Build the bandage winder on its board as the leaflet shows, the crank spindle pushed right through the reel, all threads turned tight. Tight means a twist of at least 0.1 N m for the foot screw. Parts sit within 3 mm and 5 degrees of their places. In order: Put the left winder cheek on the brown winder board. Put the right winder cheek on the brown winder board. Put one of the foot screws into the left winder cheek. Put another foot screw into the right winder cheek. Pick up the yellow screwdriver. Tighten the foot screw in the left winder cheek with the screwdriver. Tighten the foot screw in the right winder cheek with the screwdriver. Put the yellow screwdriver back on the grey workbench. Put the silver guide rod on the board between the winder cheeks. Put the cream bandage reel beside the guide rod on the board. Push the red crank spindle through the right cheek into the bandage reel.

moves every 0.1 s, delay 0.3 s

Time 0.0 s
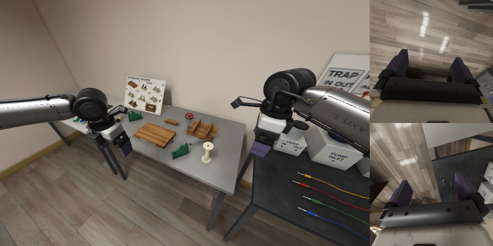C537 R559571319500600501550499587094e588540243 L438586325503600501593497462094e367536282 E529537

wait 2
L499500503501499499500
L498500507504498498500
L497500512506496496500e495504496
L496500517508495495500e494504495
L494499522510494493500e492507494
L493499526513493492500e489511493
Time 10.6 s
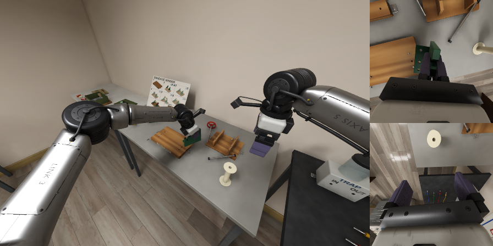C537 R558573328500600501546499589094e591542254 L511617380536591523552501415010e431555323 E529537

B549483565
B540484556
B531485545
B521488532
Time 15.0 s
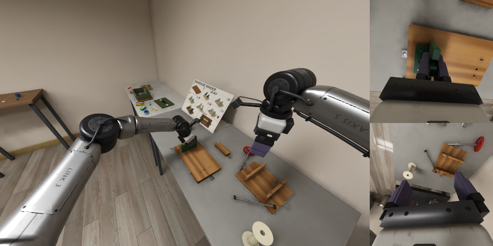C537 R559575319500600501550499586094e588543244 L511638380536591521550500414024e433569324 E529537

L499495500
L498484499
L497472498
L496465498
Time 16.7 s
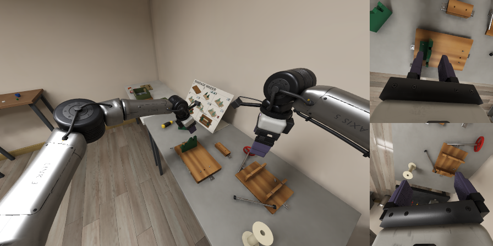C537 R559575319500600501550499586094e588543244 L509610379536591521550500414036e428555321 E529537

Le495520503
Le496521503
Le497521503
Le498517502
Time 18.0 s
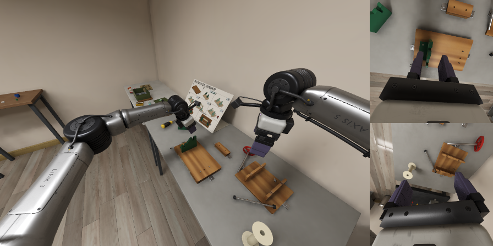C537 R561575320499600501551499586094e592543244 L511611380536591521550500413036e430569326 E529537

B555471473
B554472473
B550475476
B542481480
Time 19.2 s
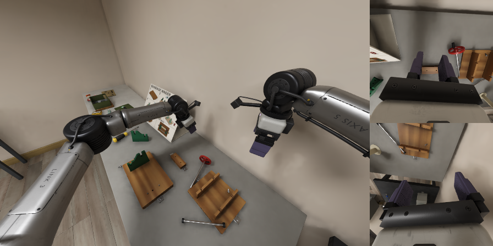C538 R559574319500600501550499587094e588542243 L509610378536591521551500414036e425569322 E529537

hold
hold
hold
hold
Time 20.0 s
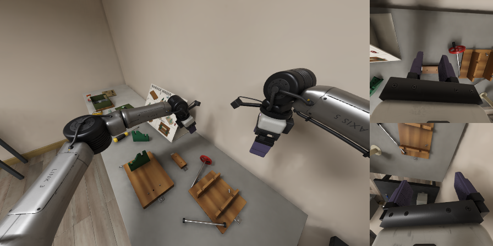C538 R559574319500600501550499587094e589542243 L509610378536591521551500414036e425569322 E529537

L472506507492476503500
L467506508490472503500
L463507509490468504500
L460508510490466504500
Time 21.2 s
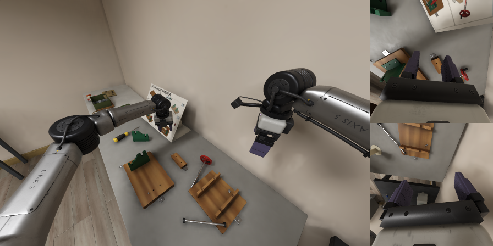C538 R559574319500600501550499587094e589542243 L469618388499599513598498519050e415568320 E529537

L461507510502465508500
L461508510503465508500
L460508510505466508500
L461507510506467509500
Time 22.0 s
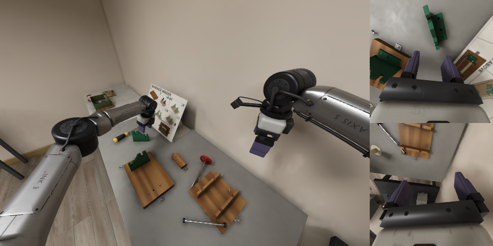C538 R559574319500600501550499587094e589542243 L437624396471596504541508591050e416571321 E529537

L484503504504486505500
L489502503502491503500
L494501501501495501500
hold
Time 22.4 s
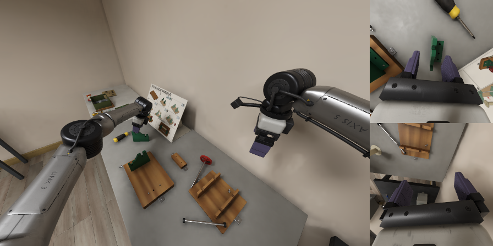C538 R559574319500600501550499587094e589542243 L424627399460591499502501600050e420574322 E529537

hold
hold
L501511501500501500500
L501523502500502500500
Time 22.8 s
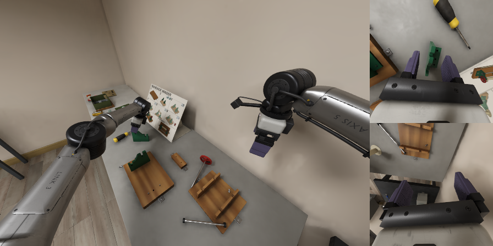C538 R559574319500600501550499587094e589542243 L422627399458591498495500600050e420575322 E529537

L501529501
L500527500500501500500
L499523501
L500520501500501500460
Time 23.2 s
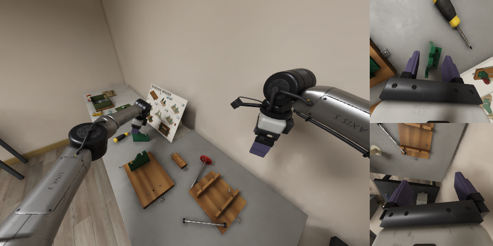C538 R559574319500600501550499587094e589542243 L422631400458591499497500600050e422578322 E529537

L501512500500500500460
L500505499500500500460
L499500500
L499499501501500501460
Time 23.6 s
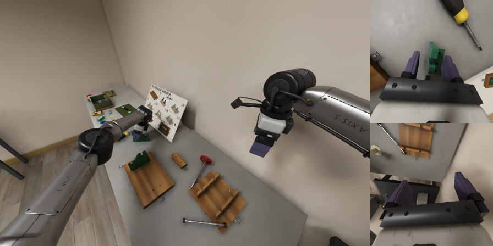C538 R559574319500600501550499587094e589542243 L422642400458591499498500600050e425584322 E529537

L501499501500500500463
L501500500500500500500
hold
hold
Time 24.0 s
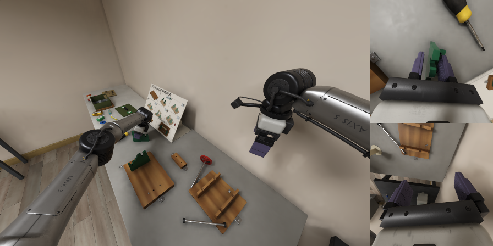C538 R559574319500600501550499587094e589542243 L422643400458591499498500600027e424584322 E529537

hold
hold
hold
L501488499500501500500
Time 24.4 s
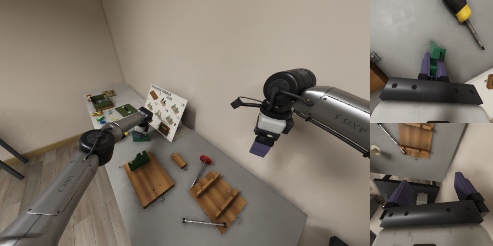C538 R559574319500600501550499587094e589542243 L422643400458591499498500600010e424584322 E529537

L504478498499504499500
L512477494498510497500
L521484488496516495500
L530491483495522494500e477482495
L535494480494527493500e480485495
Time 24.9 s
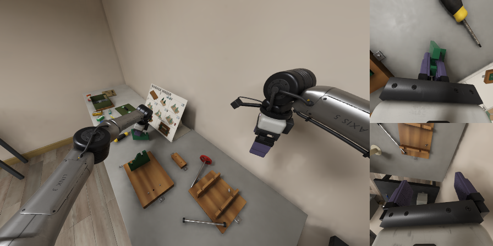C538 R559574319500600501550499587094e589542243 L423637400458591500502501600010e422581322 E529537

L536495478494529492500e480488494
L535495477494530492500
L532496475495530493500
L531495474496530493500
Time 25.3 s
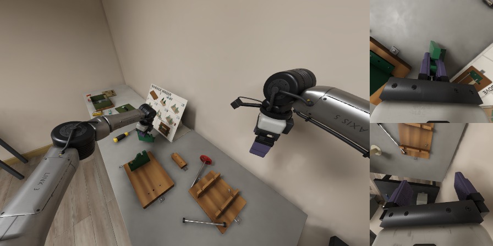C538 R559574319500600501550499587094e589542243 L436634392468594506535506593010e412574320 E529537

L528495473497530493500
L526495472498531494500
L523495471500531494500
L521495469501531494500
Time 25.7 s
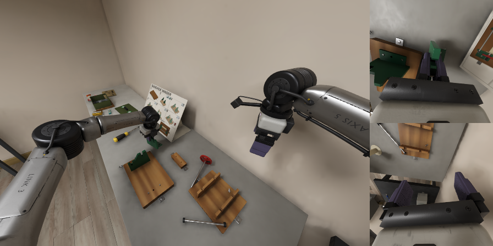C538 R559574319500600501550499587094e589542243 L451631380483598512576506565010e403570317 E529537

L518495468501531495500e481496491
L516495467502531496500
L514495466503531496500
L511496465504530496500
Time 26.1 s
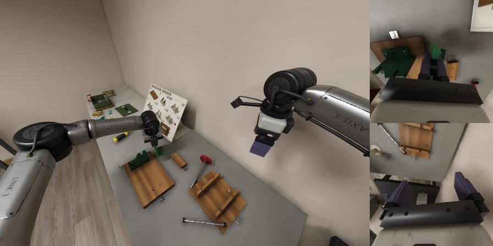C538 R559574319500600501550499587094e589542243 L459630369495598517595499531010e396570314 E529537

L508495463506530496500
L506495462507530497500
L504495461507530498500
L502495460508530498500
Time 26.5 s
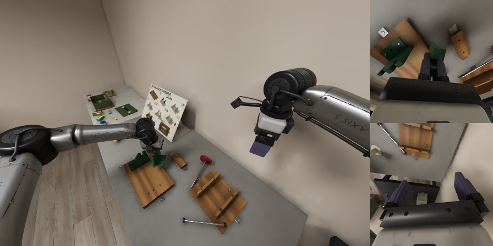C538 R559574319500600501550499587094e589542243 L464628352511597522598493481010e386570309 E529537

L500494462508528498500
L499496464508525498500e480503484
L499499470507521498500e484502486
L499503477505516499500
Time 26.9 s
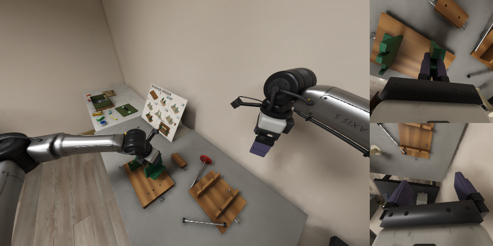C538 R559574319500600501550499587094e589542243 L465626335524593526581496441010e376572302 E529537

L499511486503510499500
L500516494
L500513498500501500500
hold
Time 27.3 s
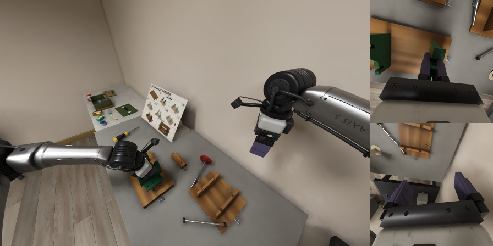C538 R559574319500600501550499587094e589542243 L465626326532591527565500424010e371573298 E529537

hold
hold
hold
L499501500
L499503499501501500500
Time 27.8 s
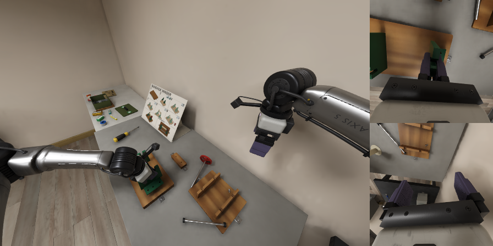C538 R559574319500600501550499587094e589542243 L465631325533591527563500423010e371575298 E529537

L499506499
L499507500
L499508500
L500508500
L500508500
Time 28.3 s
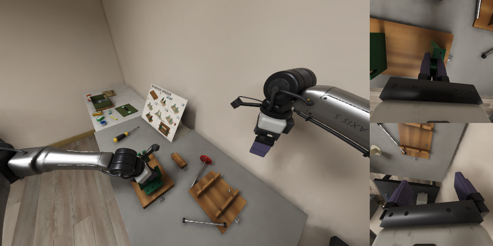C538 R559574319500600501550499587094e589542243 L465632325533590527563501422010e371576298 E529537

L500506500
L500504500
hold
hold
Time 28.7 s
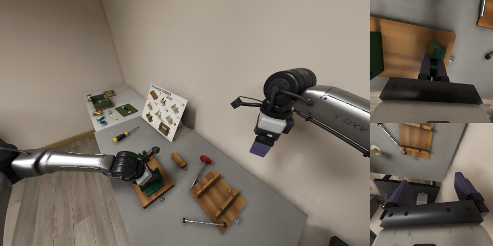C538 R559574319500600501550499587094e589542243 L465636325533590527563501422010e371577298 E529537

hold
L500501500500500500526
hold
hold
hold
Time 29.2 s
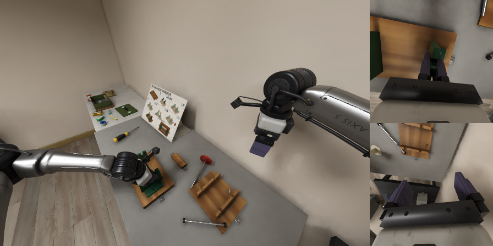C538 R559574319500600501550499587094e589542243 L465637325533591526563500422010e371577298 E529537

hold
hold
hold
hold
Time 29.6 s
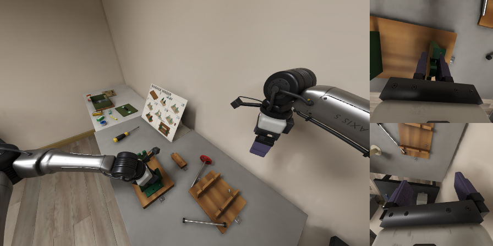C538 R559574319500600501550499587094e589542243 L465637325533591527563500422026e371577298 E529537

L499494499
L498482498
L495469497500500500482
L492460496500500501500
L484456493499501502500
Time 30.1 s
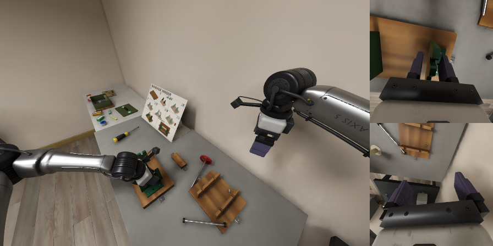C538 R559574319500600501550499587094e589542243 L464635324533591527563500422036e370576297 E529537

L474453490498502504500
L464453488498503505500
L459453487497504506500
L454458490496505507500
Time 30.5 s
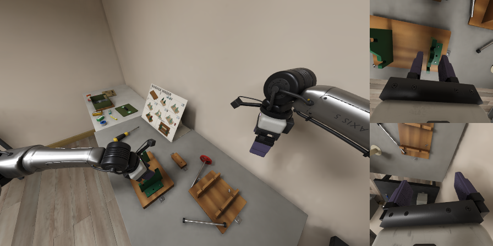C538 R559574319500600501550499587094e589542243 L461621323532591526562501422033e366574293 E529537

L447467496495506509500
L441480504495507510500
L439492514494508511500
Re500500500 L443506524493508511500e493511487
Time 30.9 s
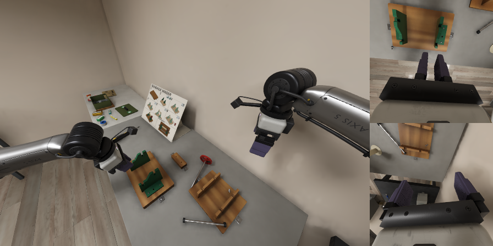C538 R559574319500600501550499587094e589542243 L444602318526594521558502418018e357576282 E529537

L450521531493507510500
L462536532495506508500
L474551529496504506500
L482559526498503505500
